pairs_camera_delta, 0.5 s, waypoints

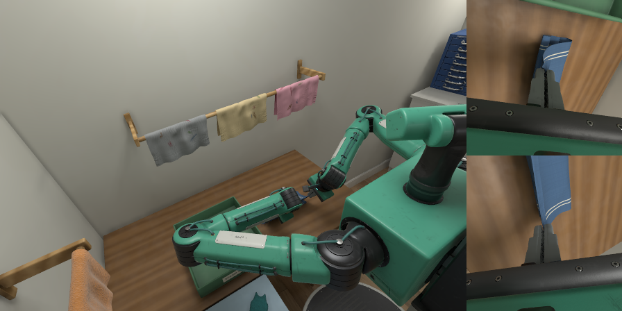R 362 181 1077, -11 47 88, -46 -81 37, 2. L 179 255 1020, -11 46 88, -46 -81 36, 2. Base. Camera 1730, -13 -79 -60

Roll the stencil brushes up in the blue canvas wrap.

R: position x=+10 y=+33 z=+13 rotation rx=+0.0 ry=+0.1 rz=+0.0 grip=+1 | L: position x=+10 y=+33 z=+12 rotation rx=+0.0 ry=+0.0 rz=+0.1 grip=+1 | base forward=+0 left=+0 turn_left=+0.0
